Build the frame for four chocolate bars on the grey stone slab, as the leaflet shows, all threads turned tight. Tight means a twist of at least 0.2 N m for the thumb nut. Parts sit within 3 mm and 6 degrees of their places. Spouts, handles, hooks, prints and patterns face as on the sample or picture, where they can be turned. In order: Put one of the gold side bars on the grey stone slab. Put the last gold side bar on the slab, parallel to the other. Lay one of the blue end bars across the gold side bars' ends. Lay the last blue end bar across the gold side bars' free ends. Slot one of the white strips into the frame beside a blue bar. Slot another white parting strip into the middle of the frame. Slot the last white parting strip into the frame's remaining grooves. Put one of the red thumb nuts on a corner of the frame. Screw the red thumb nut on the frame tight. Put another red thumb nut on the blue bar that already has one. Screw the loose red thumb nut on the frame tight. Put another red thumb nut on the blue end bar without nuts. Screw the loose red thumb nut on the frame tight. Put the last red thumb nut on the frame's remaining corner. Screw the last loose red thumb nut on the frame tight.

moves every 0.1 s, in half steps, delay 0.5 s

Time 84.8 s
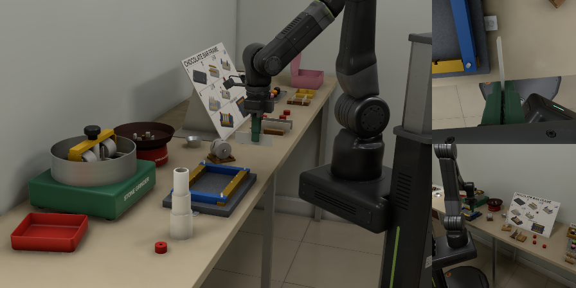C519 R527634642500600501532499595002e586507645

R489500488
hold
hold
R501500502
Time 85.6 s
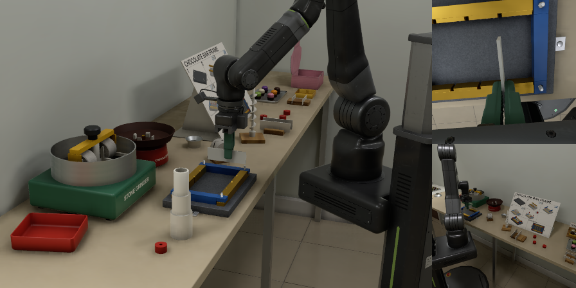C519 R511638624500600500532500595002e573511637

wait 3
R491504504
R481510508
R475520510
R475526510
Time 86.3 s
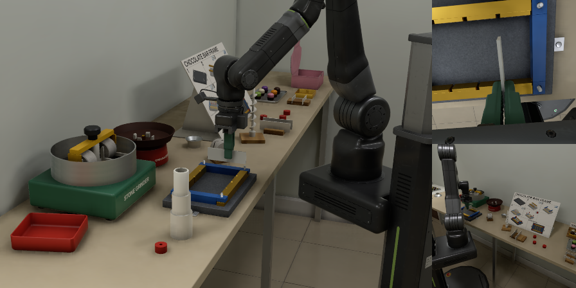C519 R511638624500600500532500595002e573511637

R486530507500498500500
R496530505
R501526502
R501520502
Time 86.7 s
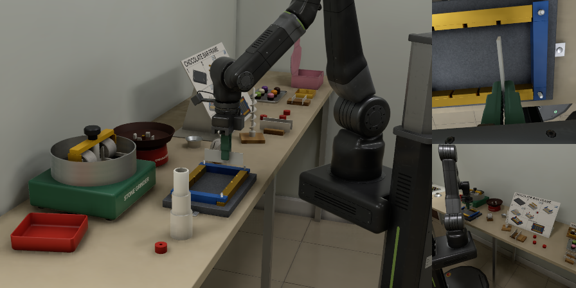C519 R507640626500600500532500595002e569513636

R501520502
R501520502
R501518502
R501514502
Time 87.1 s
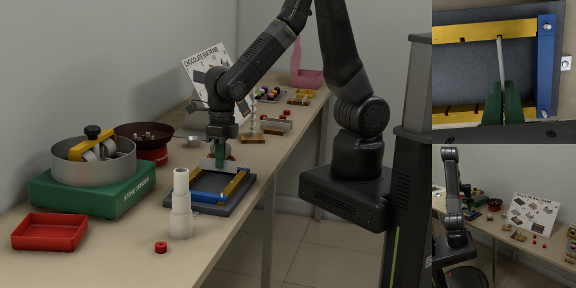C519 R505647626500600500532500595002e562515634

hold
hold
R503500501
hold
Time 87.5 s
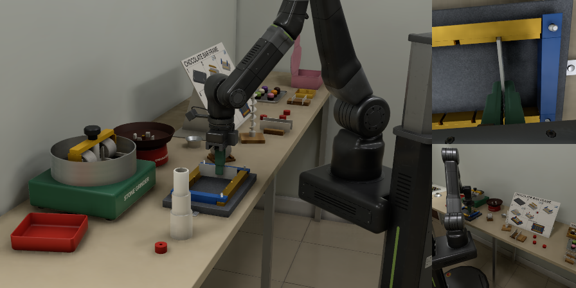C519 R505651626500600500532500595002e559517632

R501500502500500500514
hold
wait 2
R500498500
R502488499
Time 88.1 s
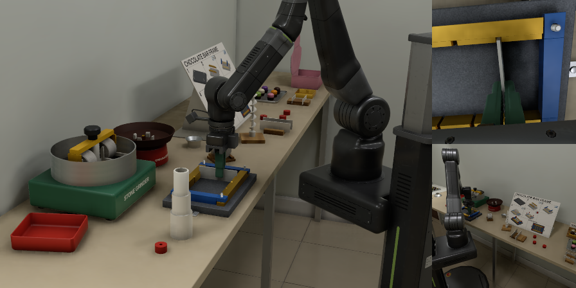C519 R505652626500600500532500595002e558518632

R503474501
R506452505
R512436514500500500506
R535438534
R558450557
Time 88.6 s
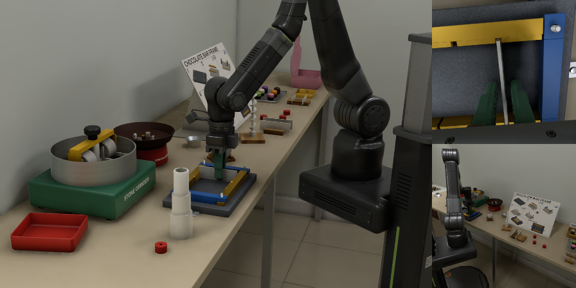C519 R505652626500600501532500595016e559517632

R573466571
R578478575
R577482578
R575484582
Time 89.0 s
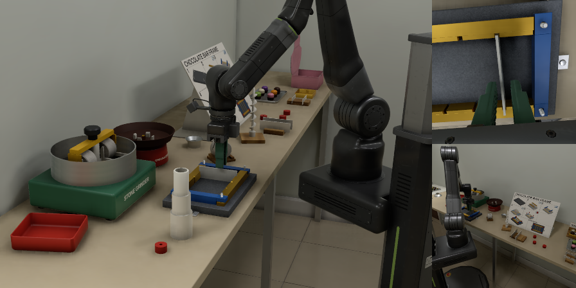C519 R507641628500600500532500595016e570512638

R570488585
R565490589
R560492592
R556496597
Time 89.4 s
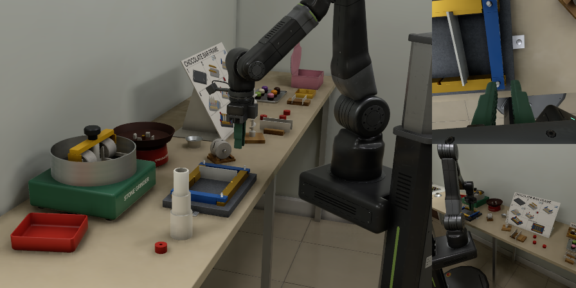C519 R523634643499600500532500595022e587507647

R549500600
R545502602
R544502603
R542502604
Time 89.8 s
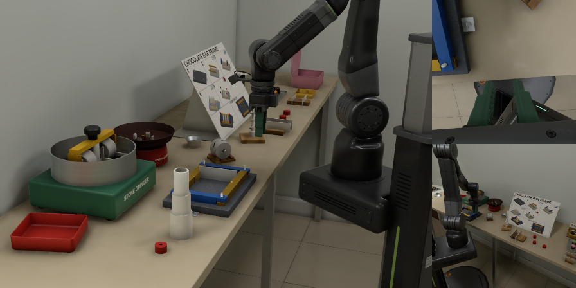C519 R537632662499600500532500595022e601505652

R540504606
R540504606
R540504606
R536506606
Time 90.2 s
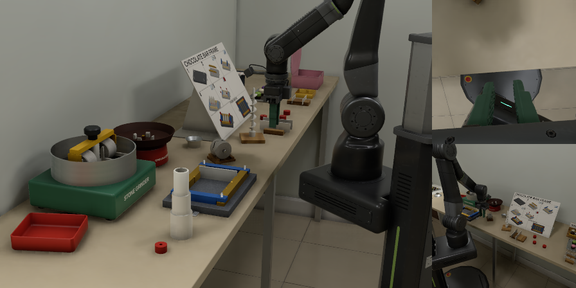C519 R548632683500600500532501595022e603505653

R525512609
R515518611
R500524611
R487528606
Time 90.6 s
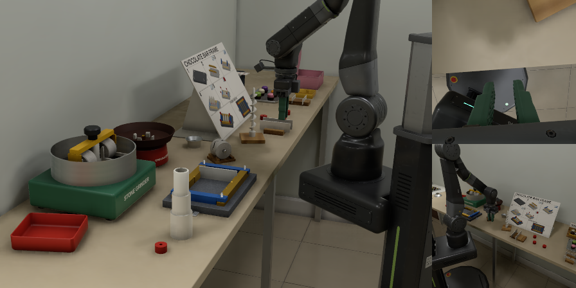C519 R557632705499600499532501595022e597506659

R478530592
R473528574
R478520549
R486512529
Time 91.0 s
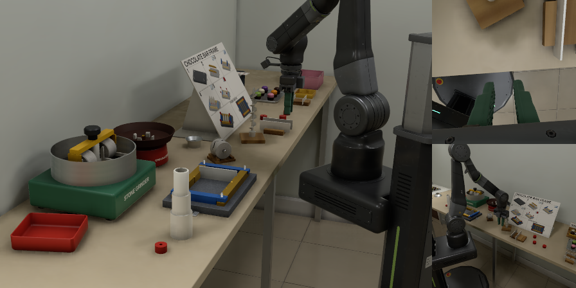C519 R562635728500600500532501595022e587509674

R495504513
R499502503500502500500
hold
R501498497
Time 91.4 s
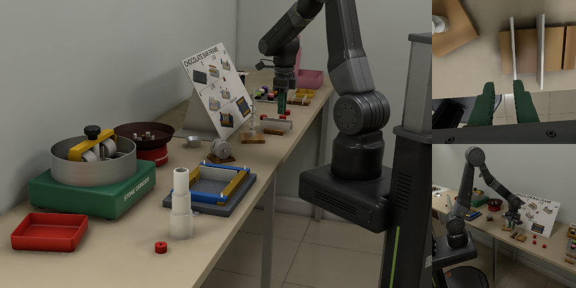C519 R558641747500600500532500595022e579515689

hold
hold
R501498497
R501498494
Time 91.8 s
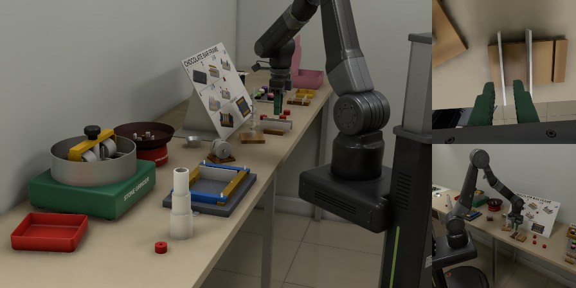C519 R556642749500600500532500595022e578516690

hold
hold
hold
R500506500
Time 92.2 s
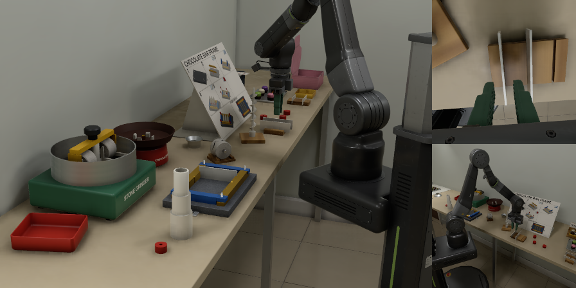C519 R556642749500600500532500595022e578515690

R498516501
R496530501
R496538501
R498540501
R500536500
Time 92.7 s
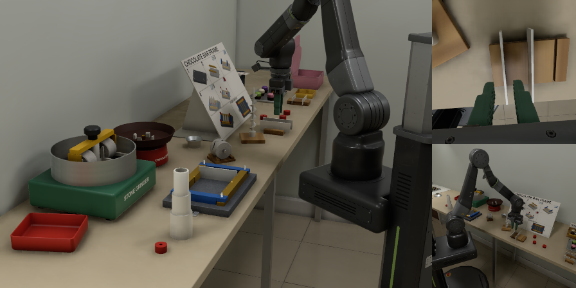C519 R556643749500600500532500595022e578515690

R501530497
R501522497
R502510499
hold
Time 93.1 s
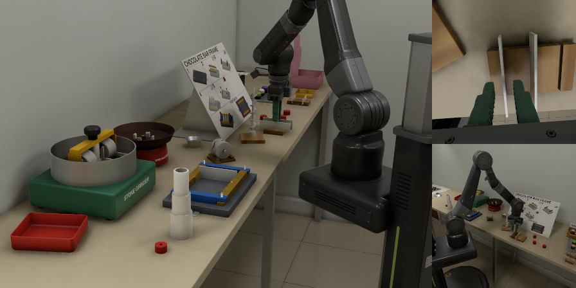C519 R556650749500600500532500595022e574519695

hold
R501498497501500502478
hold
hold
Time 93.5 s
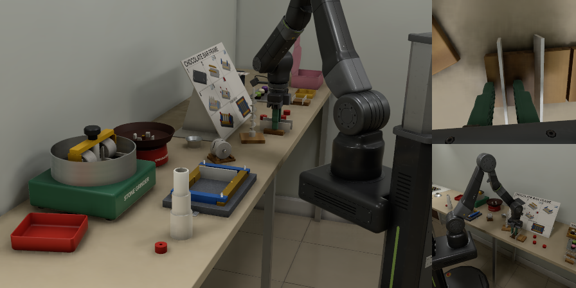C519 R556656749500600500532500595022e572521698

hold
hold
hold
R502488499
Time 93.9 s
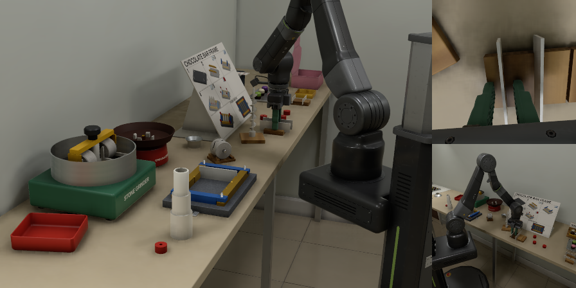C519 R556655749500600500532500595017e572521698

R502474499
R501450497
R504430492
R516420470
R528426442
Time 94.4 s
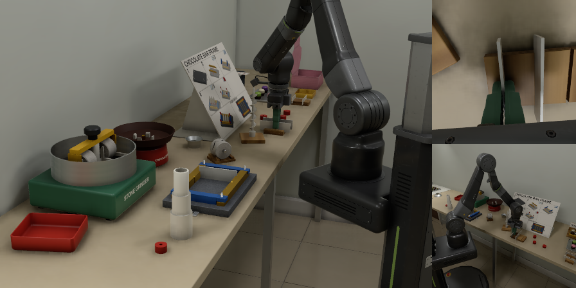C519 R556655749500600500532500595002e572520698

R534442419
R534460404
R521474396
R503482391
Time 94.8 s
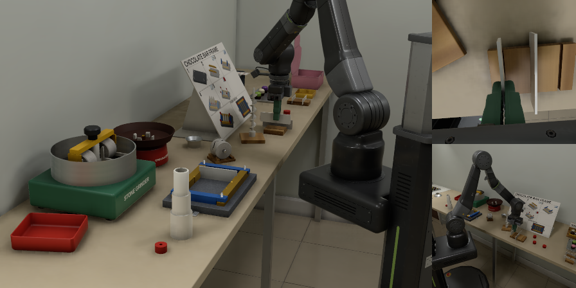C519 R556643748499600500532500595002e579514688

R484490390
R470496392
R464500394
R461500393
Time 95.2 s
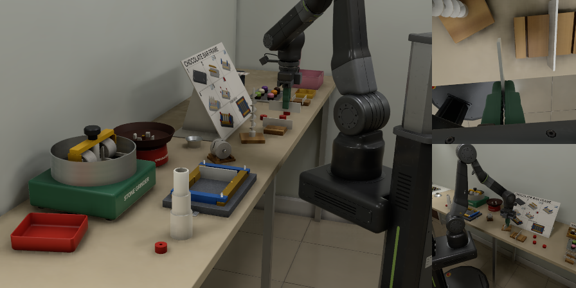C519 R563632730499600501532499595002e592507668

R461500393
R461502393497500499500
R460502394
R460500394
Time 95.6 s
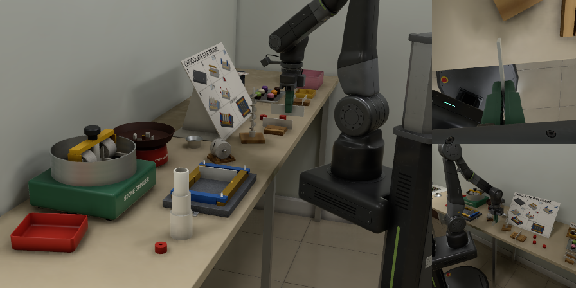C519 R559630707500600501532499595002e601505655

R458500396
R454504396
R449506397
R446506399
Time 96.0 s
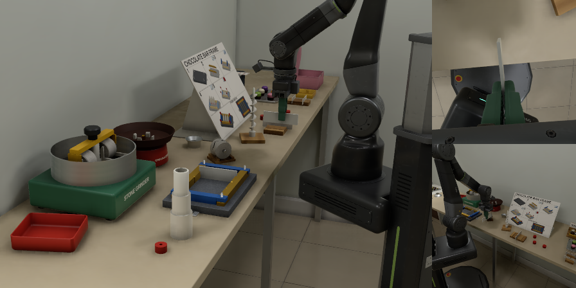C519 R551630684500600501532499595002e607505652

R443508401
R438510405
R434512407
R431514409
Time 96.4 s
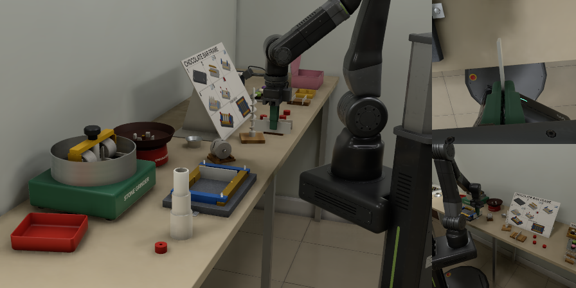C519 R542631661500600501532499595002e604505652

R428516411
R427518417
R433516427
R444514439
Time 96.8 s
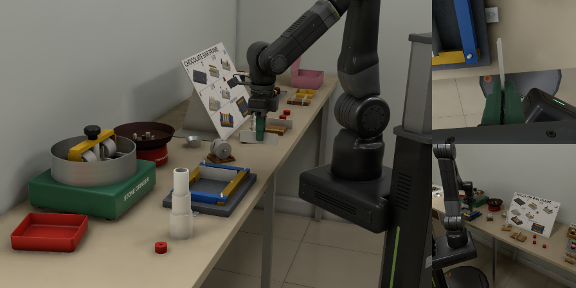C519 R530632640500600501532499595002e590506646

R461510457
R478506474
R490502490
hold
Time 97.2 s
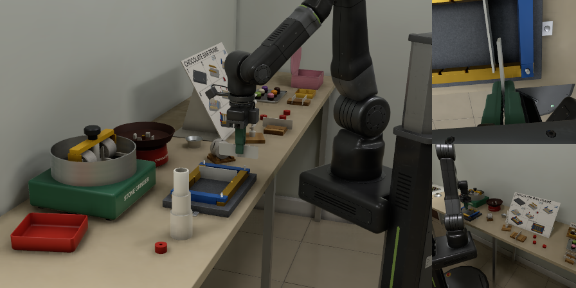C519 R515636622500600501532499595002e575511636

hold
hold
hold
hold
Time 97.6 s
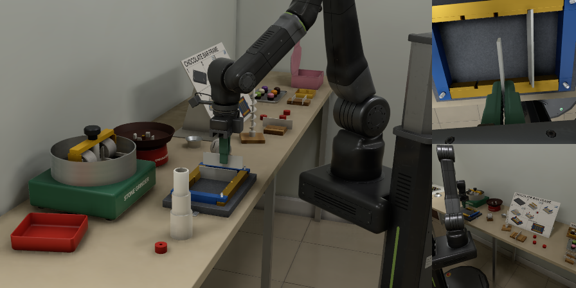C519 R507638613500600500532500595002e570513632

R501500504
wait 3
R492502506
R481510508
R475520510500498500500
